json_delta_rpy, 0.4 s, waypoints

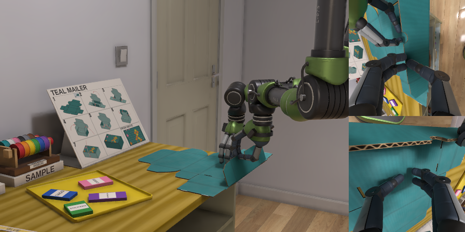R 480 -64 24, -2 46 -89, -12 88 46, 15, tips 0 -14 144, 12 18 146, -12 18 146. L 403 -6 73, 61 -11 -78, -77 12 -62, 0, tips 0 8 138, 12 -9 142, -12 -6 141. Base. Camera -248 1217 478, 59 -78 -20, -80 -60 1

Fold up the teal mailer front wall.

{"right": {"position": {"x": -3.0, "y": 0.1, "z": -11.4}, "rotation": {"roll": 0.3, "pitch": 0.4, "yaw": 0.1}, "grip": 0.37, "thumb": {"thumb_x": 0.0, "thumb_y": -30.7, "thumb_z": 5.0}, "index": {"index_x": 0.0, "index_y": 0.4, "index_z": 0.1}, "middle": {"middle_x": 0.0, "middle_y": 0.4, "middle_z": 0.1}}, "left": {"position": {"x": 2.2, "y": 2.9, "z": -1.5}, "rotation": {"roll": -0.1, "pitch": -0.6, "yaw": 0.1}, "grip": 0.10, "thumb": {"thumb_x": 0.0, "thumb_y": 7.9, "thumb_z": 4.3}, "index": {"index_x": 0.0, "index_y": -5.3, "index_z": 2.6}, "middle": {"middle_x": 0.0, "middle_y": -8.1, "middle_z": 3.8}}, "base": {"forward": 0.1, "left": -0.1, "turn_left": 0.0}}
